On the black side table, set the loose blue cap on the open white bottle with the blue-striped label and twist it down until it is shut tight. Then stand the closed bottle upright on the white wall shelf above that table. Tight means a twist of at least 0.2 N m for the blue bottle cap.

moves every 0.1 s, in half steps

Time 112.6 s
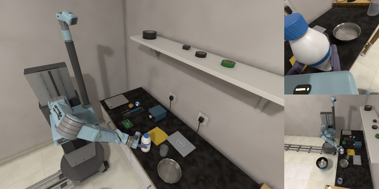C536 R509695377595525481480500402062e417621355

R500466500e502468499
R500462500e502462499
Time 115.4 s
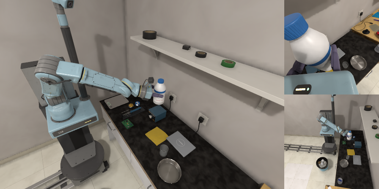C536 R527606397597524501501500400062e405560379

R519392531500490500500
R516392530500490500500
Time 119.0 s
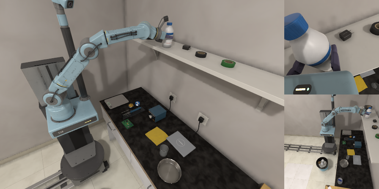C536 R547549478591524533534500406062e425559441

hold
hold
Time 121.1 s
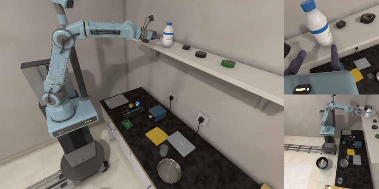C536 R525548469591524533534500406072e400541432

done
